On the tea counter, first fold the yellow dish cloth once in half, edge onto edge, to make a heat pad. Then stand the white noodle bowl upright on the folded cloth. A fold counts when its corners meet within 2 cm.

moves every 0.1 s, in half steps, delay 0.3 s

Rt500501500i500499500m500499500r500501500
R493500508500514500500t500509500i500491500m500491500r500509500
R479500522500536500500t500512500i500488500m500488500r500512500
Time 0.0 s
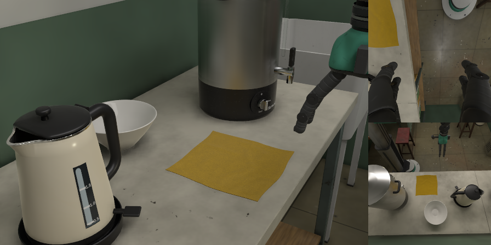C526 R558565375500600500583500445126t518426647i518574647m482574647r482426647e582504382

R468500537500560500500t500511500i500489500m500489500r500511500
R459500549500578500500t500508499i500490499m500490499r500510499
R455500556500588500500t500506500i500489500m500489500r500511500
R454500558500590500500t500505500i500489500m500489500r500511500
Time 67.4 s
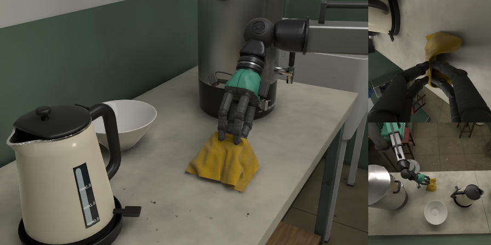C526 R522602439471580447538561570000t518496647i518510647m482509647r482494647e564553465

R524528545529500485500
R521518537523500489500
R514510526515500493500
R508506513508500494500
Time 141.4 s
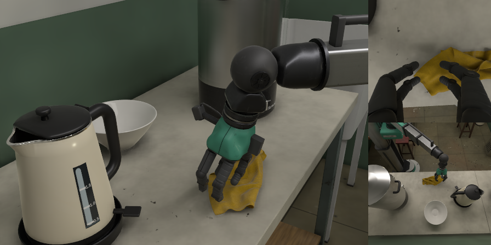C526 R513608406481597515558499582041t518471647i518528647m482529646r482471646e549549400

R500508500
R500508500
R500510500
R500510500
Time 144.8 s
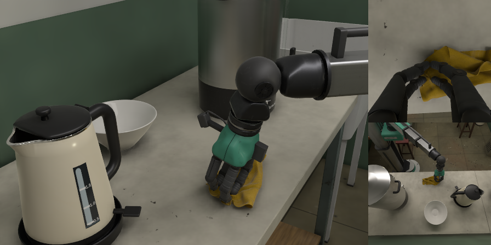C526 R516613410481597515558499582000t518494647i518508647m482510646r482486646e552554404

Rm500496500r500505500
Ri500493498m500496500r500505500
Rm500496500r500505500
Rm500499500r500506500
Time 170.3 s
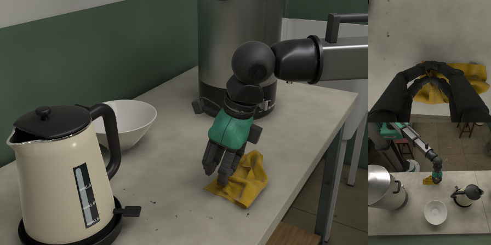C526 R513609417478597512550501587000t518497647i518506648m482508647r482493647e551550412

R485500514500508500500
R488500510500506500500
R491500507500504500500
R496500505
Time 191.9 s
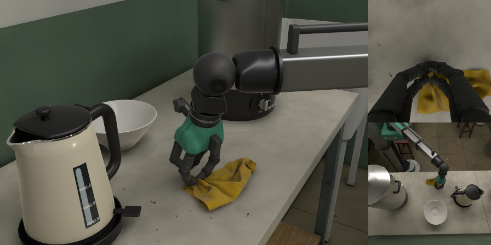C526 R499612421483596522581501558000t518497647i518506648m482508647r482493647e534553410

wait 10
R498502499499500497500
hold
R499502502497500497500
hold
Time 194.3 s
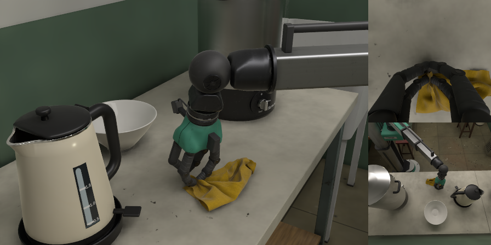C526 R500613422486597520581500558005t518488645i518509645m482510645r482489645e533553411

R505500504t500496500i500503500m500509500r500498500
R505500504
R505500504m500502501r500503501
R505500504m500500501
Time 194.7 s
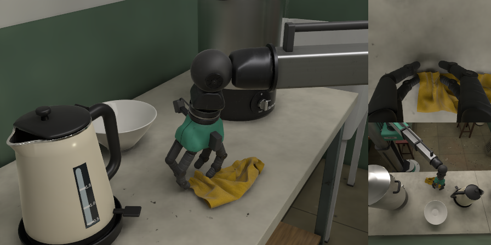C526 R501613423486597519581500558038t518473646i518527647m482532646r482469646e534553412

R505500504m500498500
R505500504m500497500r500501500
R505500504m500497500
R505500504
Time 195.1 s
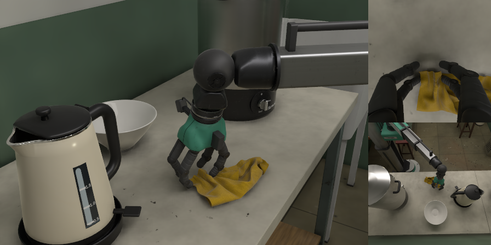C526 R502613423486597519581500558039t518473647i518527647m482532646r482472647e535553413

R505500504m500498501
hold
Rm500499501
hold
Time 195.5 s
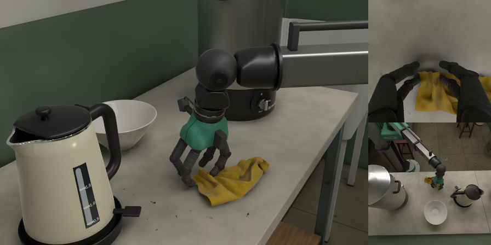C526 R503613424486597519581500558039t518473647i518527647m482528646r482472647e537553414

hold
R500496500
R500482500e500482500
R500466500e500466500
R500456500m500500499e500458500
R500456500e500456500
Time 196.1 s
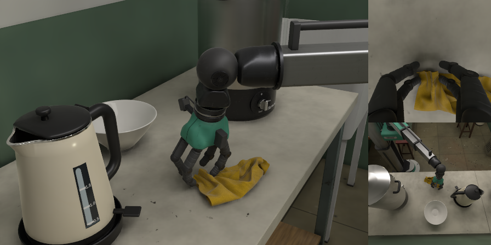C526 R503611424486597519581500558039t518473647i518527647m482527647r482472647e537552414

R500468500e500468500
R500486500e500486500
hold
hold
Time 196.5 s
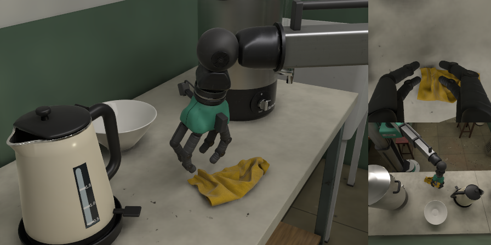C526 R503603424486597519581500558039t518473647i518527647m482527646r482472647e537543414

R517500512500504500500t500496500i500504500m500504500r500496500
R536500524500508500500
R554498534500510500500i500504500m500504500
R562498541502510501500
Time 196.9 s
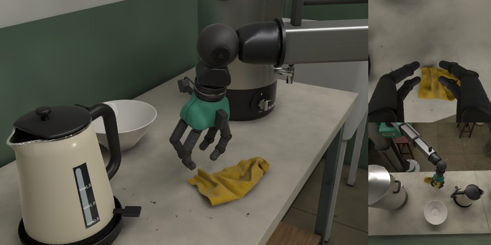C526 R504603425486597519582500558040t518472647i518528647m482528646r482472647e538543415

R567500545502512501500
R565500543500512500500
R554500534500510500500
R538500524500506500500
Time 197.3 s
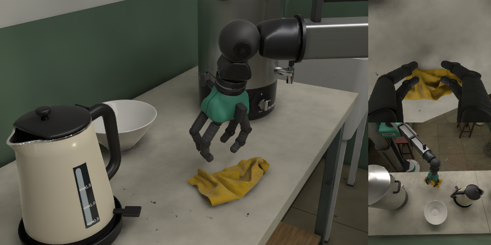C526 R517602434487597521586500551047t518469647i518532647m482532646r482469647e550543421

R519500513
R505500504
hold
hold
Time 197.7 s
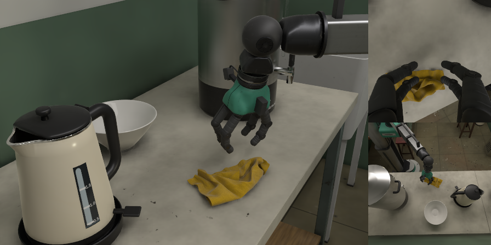C526 R526602440488597521589501546047t518469647i518532647m482532646r482469647e558543426

R500504500
R500518500e499518497
R500532500e499534497
R500540500e499540497
R500534500e499534497
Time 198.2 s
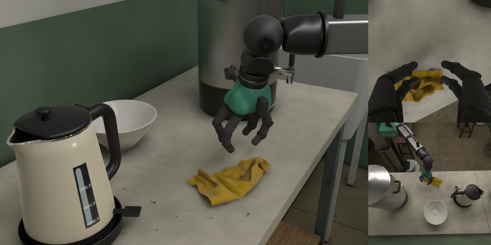C526 R526603440488597521589501546047t518469647i518532647m482532646r482469647e558544426

R500520500e499520497
hold
R500498500
hold
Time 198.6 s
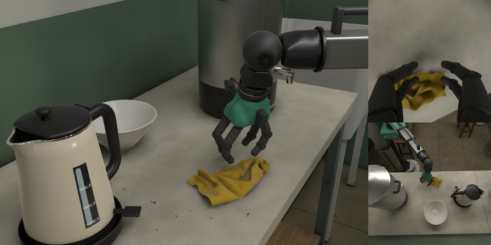C526 R526611440488597521589500546047t518469647i518532647m482532646r482469647e558551426

hold
hold
hold
R500502500
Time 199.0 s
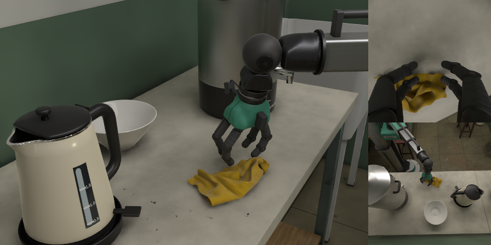C526 R526611440488597521589501546047t518469647i518532647m482532646r482469647e558551426

R500504500
R500506500
R500508500
R500510500
R500510500
R500508500
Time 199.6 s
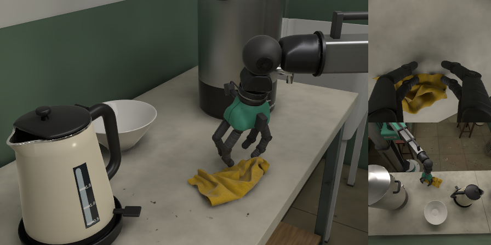C526 R526612440488597521589501546047t518469647i518532647m482532646r482469647e558552426

R500508500
R500506500
R498500499m500501501
Rm500501502
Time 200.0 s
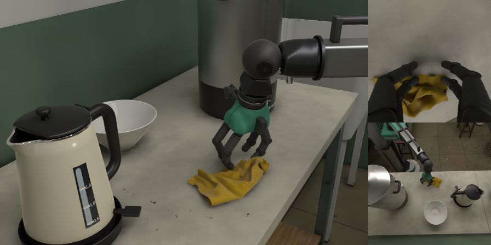C526 R526613440488597521589500546047t518469647i518532647m482531646r482468646e558554426

Rm500501502
R500500500
hold
Rt500496500i500504500m500506502r500496500
R502500501t500487500i500512500m500516501r500486500
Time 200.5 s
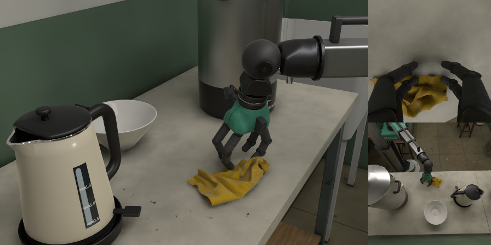C526 R526613440489597521589500546047t518469647i518532647m482531646r482468647e558554426

R504500501t500487500i500513500m500521501r500482500
R505500504m500523501r500483500
R505502504t500496500m500520500r500489499
R505502504m500517500r500495499
R507502505m500515500
R507500505499502502500m500514500r500498500
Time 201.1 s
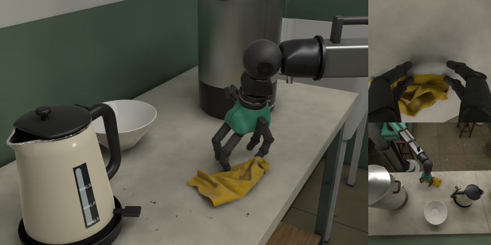C526 R527613440489597521589500546073t518456647i518544647m482543646r482453647e559554426

R507500505
R505500504499500502500m500507500r500500501
R506500502m500502501r500502501
R504500501m500499501r500503501
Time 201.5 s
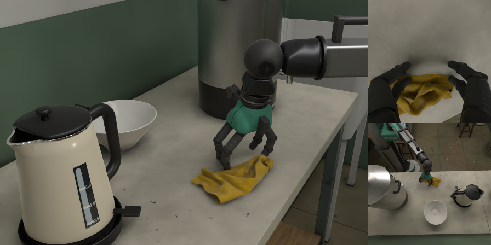C526 R528614441490597521589499546074t518455647i518545647m482554646r482451646e560554427

R504502501m500497501
Rm500496500r500504500
Rm500495500
Rm500493501r500506500
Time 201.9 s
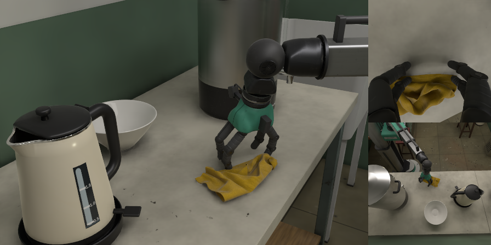C526 R529613441490597521589500546074t518454647i518545647m482554647r482451647e560554428

Rm500492501
R500500500m500490502r500507501
R500490500499500502500m500489501r500508501e504488501
R500472500m500488501e504472501
R500458500r500502500e504458499
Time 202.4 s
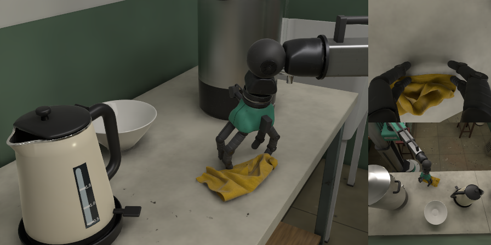C526 R529614441490597521589500546074t518454647i518545647m482553646r482451646e561554428

R500454500m500500499r500498500e503456499
R500464500m500503500r500497500e500464500
R500480500e500480500
hold
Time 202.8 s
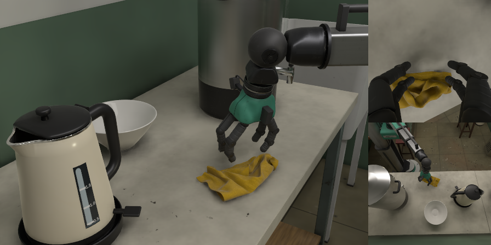C526 R529606441489597520589500546075t518454647i518545647m482542647r482457647e561546428

Rm500501500
hold
hold
R499498496504488501500t500506500i500494500m500494500r500505500
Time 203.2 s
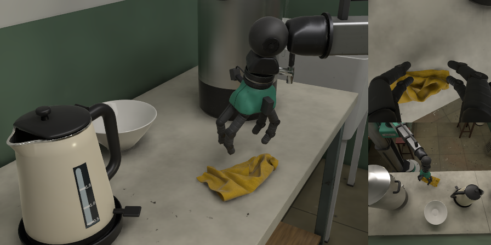C526 R529604441489597520589501546075t518454647i518545647m482545647r482455647e561544428

R497496490506474502500t500512500i500488500m500488500r500512500
R497496486507464505500t500512500i500488500m500488500
R495494483508456507500t500512500i500488500m500488500r500512500
R496494482508452507500t500512500i500488500m500488500r500513500
R498494482506452506500t500512500i500488500m500488500r500512500
